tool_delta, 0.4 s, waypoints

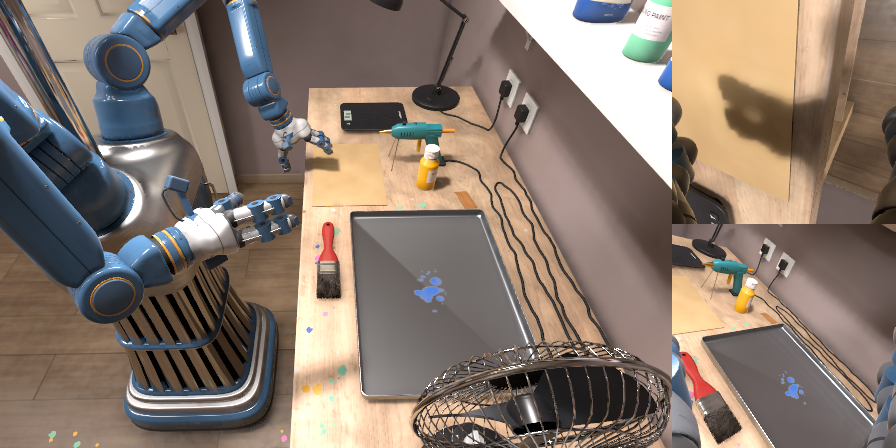R -121 409 426, 71 7 70, 66 -41 -63, 115, tips 0 -72 116, 15 70 117, -15 70 117. L -85 673 910, 46 89 -3, -89 45 -9, 111, tips 0 68 116, 15 -66 117, -15 -66 117. Camera 726, 0 72 69, 100 0 0

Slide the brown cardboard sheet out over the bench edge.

R500500500 L506517562502495508499t500500500i500500500m500500500
